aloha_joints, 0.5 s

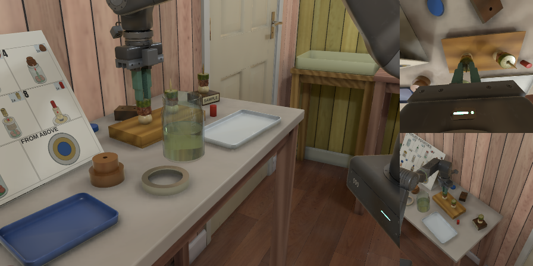R joints 16 50 55 0 75 26, 654 -233 105, 0 0 -100, -66 -75 0, 15. Torso joints 435. Camera 551 628 340, -4 -93 -37, -100 5 -2
[0.271, 0.875, 0.955, -0.001, 1.310, 0.448, 0.13, 0.435]

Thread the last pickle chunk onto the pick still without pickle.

[0.271, 0.851, 0.927, 0.000, 1.363, 0.448, 0.43, 0.435]
